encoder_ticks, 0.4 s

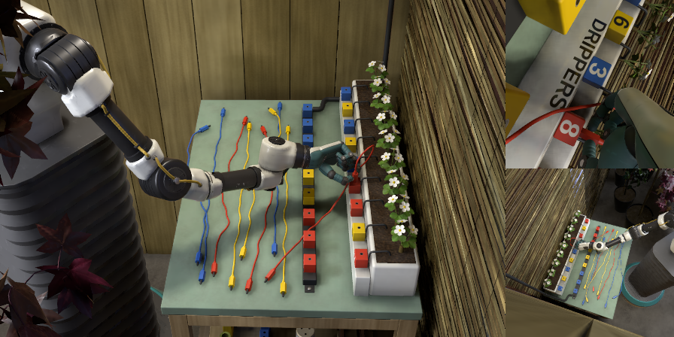R joints 11 26 57 -70 -32 25, 506 -583 111, 8 -96 -27, 100 8 0, 4, tips 16 33 106, 18 59 108, 7 45 63, -10 43 56, -22 42 51. Torso joints 438. Base. Camera -595 -1266 1242, 55 52 -65, 67 -74 -4
2179,2340,2693,1250,1683,2332,4,16,33,106,18,59,108,7,45,63,-10,43,56,-22,42,51,438,0,0,2048

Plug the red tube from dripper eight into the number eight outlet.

2150,2291,2839,1386,1574,2118,13,17,28,106,17,67,107,7,44,72,-10,41,64,-21,40,56,439,0,0,2048
